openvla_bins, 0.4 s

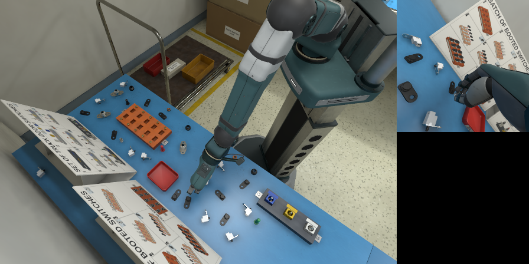R -6 195 823, -20 49 85, -55 66 -51, 5, tips 15 36 124, 24 55 126, 6 58 125. Base. Camera 870, 2 -53 -85

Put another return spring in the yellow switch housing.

198 136 108 127 117 105 1 128 128 128 128 128 128 128 128 128 128 128 128
